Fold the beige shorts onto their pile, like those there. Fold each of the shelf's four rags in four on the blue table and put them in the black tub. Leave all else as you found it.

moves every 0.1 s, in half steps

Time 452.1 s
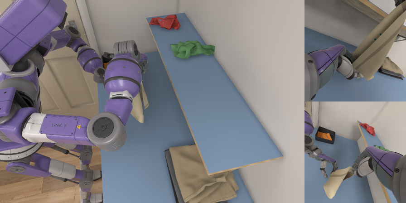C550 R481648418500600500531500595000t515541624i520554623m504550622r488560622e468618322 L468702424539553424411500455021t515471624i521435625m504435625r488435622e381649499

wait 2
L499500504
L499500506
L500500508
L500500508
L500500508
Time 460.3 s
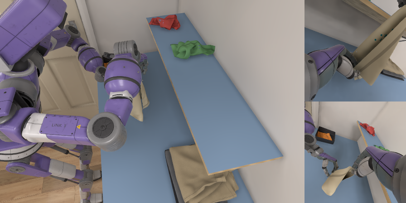C550 R481648418500600500531500595000t515541624i520554623m504550622r488560622e468618322 L470702426539553424411500455017t515469624i521438625m504437626r488437622e381649499

L501498492
hold
L500500498
hold
hold
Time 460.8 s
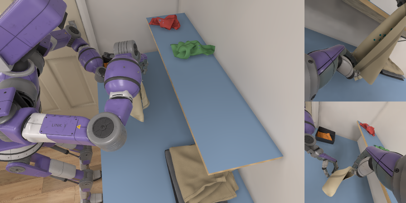C550 R481648418500600500531500595000t515541624i520554623m504550622r488560622e468618322 L470702425539553424411500454017t515469624i521438625m504437626r488437622e382649499

hold
hold
Lt500497500i500502500m500505499r500505500
Lt500496500i500504500m500506499r500506500
Lt500496500m500505500r500506500
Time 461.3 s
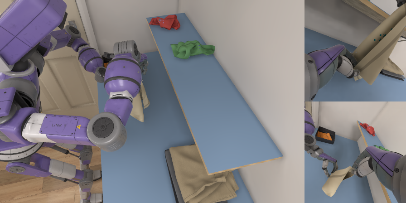C550 R481648418500600500531500595000t515541624i520554623m504550622r488560622e468618322 L470702425539553424411500455010t515466624i521440625m504442625r488442622e382649499

Lt500496500i500504500m500504500r500506500
Lt500497500i500504500m500504500r500506500
Lt500496500i500504500m500505500r500506500
Lt500496500i500504500m500505500r500506499
Lt500496500i500504500m500505500r500505499
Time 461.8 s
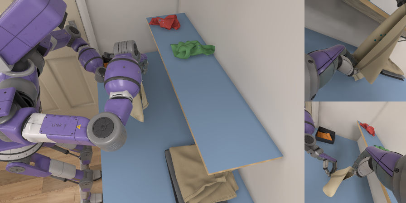C550 R481648418500600500531500595000t515541624i520554623m504550622r488560622e468618322 L470702425539553424411500455000t515461624i521446625m504449625r487451622e382649499

Lt500496500i500504500m500505500
Lt500495500i500505500
Lt500494500i500506499
Lt500492499i500506498
Lt500492497i499505498m501504498
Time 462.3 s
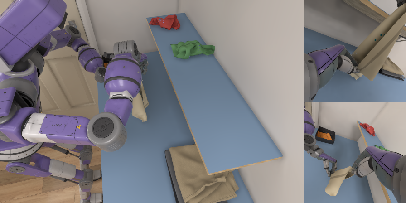C550 R481648418500600500531500595000t515541624i520554623m504550622r488560622e468618322 L470702425539553424411500455000t515461626i522449626m504450627r487453621e382649499

Lt501487495i499508497m501506497
Lt502482493i498511496m501507497
Lt502481493
Lm500506497
hold
hold
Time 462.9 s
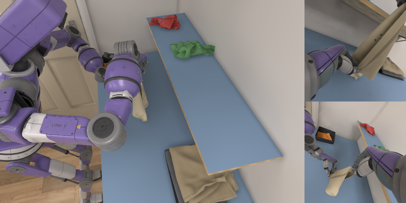C550 R481648418500600500531500595000t515541624i520554623m504550622r488560622e468618322 L470702425539553424411500455000t514461625i521450626m503452626r487453621e382649499

hold
hold
hold
hold
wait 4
R499500496500502500500 L502500502500506500500
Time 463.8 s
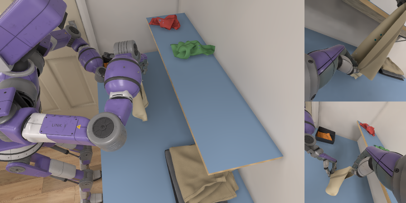C550 R481648418500600500531500595000t515541624i520554623m504550622r488560622e468618322 L470702425539553424411500455000t514461625i521450626m503453626r487453621e382649499

R500500492500508500500 L501498506500512500500
R498502489500512500500 L500496510500520500500e502478509
R499502486500516500500 L500496512500526500500e504474509
R499502484500518500500 L501492516500528500500e501480506
R497502483500518500500 L501490516500532500500
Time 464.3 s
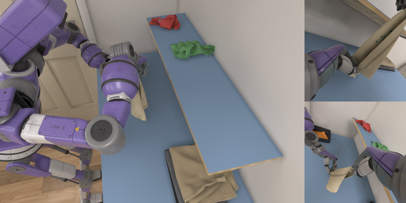C550 R481649414500600500542500591000t515541624i520554623m504550622r488560622e468617319 L470701427523553418404500473000t514460625i521450626m503452626r487453621e382644501

R497504485500520500500 L499488518500532500500
R497504485500520500500 L498486520500532500500e491512496
R497504485498520502500 L500484520502534500500e497514495
R497506485498520502500 L499484518502532500500e507508495
R496508487498520502500 L497482518504526501500
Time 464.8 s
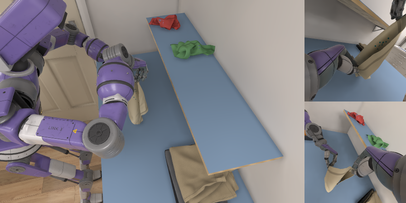C550 R480650410499600499559501581000t515541624i520554623m504550622r488560622e467617316 L468697433497554416400500503000t514460625i521450626m503452626r487453621e381646500

R496506487498518502500 L496474520510520502500
R496508487498518502500 L492470519520510502500
R494508487498520502500 L492460519528500501500
R494508489498520502500 L490454521530496502500
R494508489498518502500 L490448522531494500500
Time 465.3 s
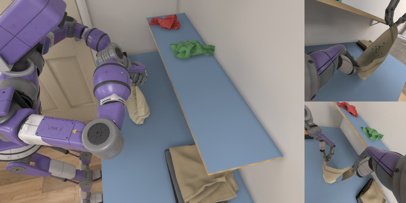C550 R479652407498600498573503569000t515541624i520554623m504550622r488560622e467616316 L466688438491569428401497510000t514460625i521450626m503452626r487453621e380635503

R496510489498518502500 L490448521531494500500
R496510487498520502500 L490450521532494502500
R494510489498520502500e500492498 L493456517532494504500
R494510489500520502500 L493458515532492504500
R496510487498520502500i501488494 L493462515529490506500
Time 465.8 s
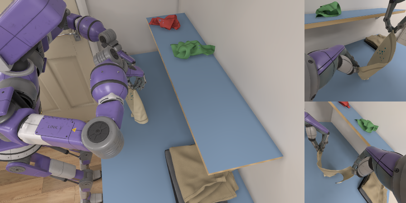C550 R477655403495600497584505554000t515541624i520554623m504550622r488560622e467615316 L464676445493587451400494502000t514460625i521449626m503452626r487453621e377625505

R496512487498518502500 L493466513529488506500
R494512489500520502500 L496466509529488506500
R494512489499520504500 L496468509529488506500
R494514489497520504500 L494468509529488506500
R494514489497518504500i497488494 L495468507529488506500
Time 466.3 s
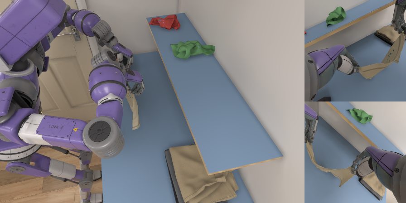C550 R476658400492600497592508537000t517541624i523553622m504550622r488560622e467616317 L462667449493597476401490488000t515459625i521449626m503453626r487453621e381622505

R494512489498518502500 L497474506527488507500e540480493
R496512491500516502500 L497478504525490507500e538480493
R497510493500512502500 L497482504522494504500e532486492
R497506493500510502500 L500486502516494503500e526488493
hold
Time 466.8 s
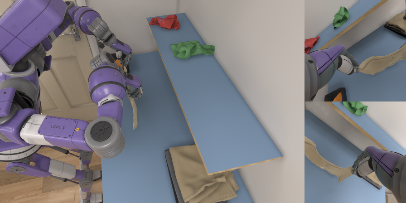C550 R474661397490599498596511524000t515541624i520553622m504550622r488560622e468618318 L461662451490599497403490477000t515459625i521449626m503453626r487453621e390617503

hold
hold
hold
hold
hold
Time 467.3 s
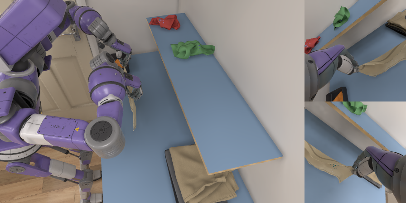C550 R474661397490599498597511524000t515541624i520553622m504550622r488560622e467618318 L461661451490599497403490476000t515459625i521449626m503453626r487453621e391617503

hold
hold
hold
hold
hold
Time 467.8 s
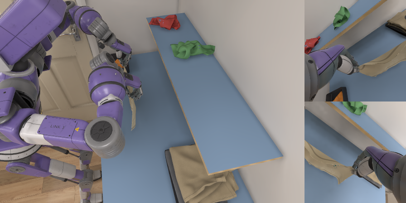C550 R474661397490599498597511524000t515541624i520553622m504550622r488560622e467618318 L461662451490599497403490476000t515459625i521449626m503453626r487453621e391617503

hold
hold
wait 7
R500502500
R504508501 L506506503
R509518504500500498500 L511514506500500498500
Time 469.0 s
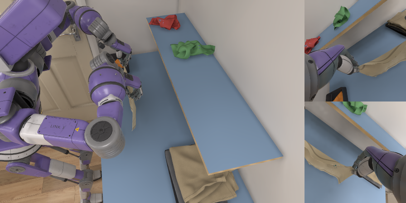C550 R474662397490599498597510524000t515541624i520553622m504550622r488560622e467618318 L462662451490599497403490476000t515459625i521449626m503453626r487453621e391617503

R515526505 L517524507
R521532506501500496500 L522530510501500496500
R527536507501500496500 L528532511503500494500
R531536508501500496500e500512502 L535530511
R535532509501500494500 L537528509501500496500
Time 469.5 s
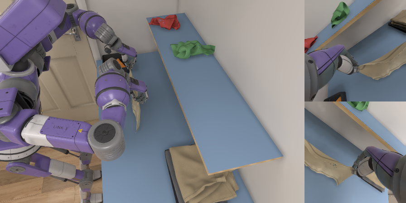C550 R481671399493600498597508524000t515541624i520553622m504550622r488560622e468623319 L469670454493600499403493476000t515459625i521449626m503453626r487453621e393621502

R539530509501500494500 L539528509501500494500
R539530509501500496500 L537528509501500494500
R539528509503500496500 L537528509
R539528509503500496500 L537530509501500496500
R537532509501502496500 L535532509
